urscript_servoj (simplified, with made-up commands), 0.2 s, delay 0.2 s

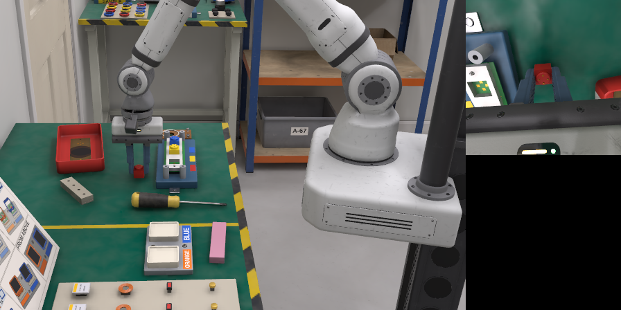R joints -6 40 111 0 29 81, 558 55 23, 1 0 -100, 96 27 1, 23. Torso joints 500. Base. Camera 135 1241 691, 15 -88 -45, -98 -19 4
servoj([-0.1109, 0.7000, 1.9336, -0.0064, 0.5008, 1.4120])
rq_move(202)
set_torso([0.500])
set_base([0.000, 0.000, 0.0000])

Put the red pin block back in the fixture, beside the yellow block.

servoj([-0.1072, 0.5530, 1.9647, -0.0050, 0.6158, 1.4068])
rq_move(214)
set_base([0.000, 0.000, 0.0001])
